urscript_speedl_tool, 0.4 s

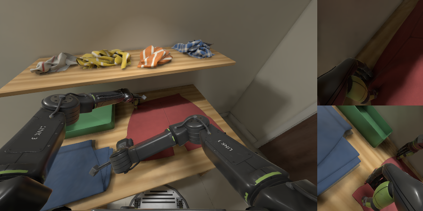R -174 589 213, 6 100 3, -43 0 90, 32, tips 14 18 125, 21 66 126, 4 64 125, -12 63 122, -28 64 109. L -163 589 567, 1 100 1, -9 1 -100, 32, tips 15 -23 125, 21 -71 126, 4 -69 125, -12 -63 122, -28 -66 109. Base. Head 0 46. Camera 605, 0 72 70, 100 0 0

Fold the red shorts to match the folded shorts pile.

speedl(in_tool([0.001, 0.011, -0.001, 0.00, 0.00, 0.00]), a=5) # right
rq_move(222) # right
set_thumb([-0.002, 0.016, 0.001]) # right
set_index([0.000, -0.019, -0.001]) # right
set_middle([0.000, -0.017, 0.000]) # right
set_ring([0.000, -0.016, 0.000]) # right
set_little([0.000, -0.016, 0.000]) # right
speedl(in_tool([-0.002, 0.011, -0.002, 0.00, 0.00, 0.00]), a=5) # left
rq_move(216) # left
set_thumb([0.000, -0.015, -0.002]) # left
set_index([0.000, 0.018, -0.002]) # left
set_middle([0.000, 0.015, 0.000]) # left
set_ring([0.000, 0.016, 0.000]) # left
set_little([0.000, 0.016, 0.000]) # left
set_base([0.000, 0.000, 0.000])
set_head([0.00, 0.00])
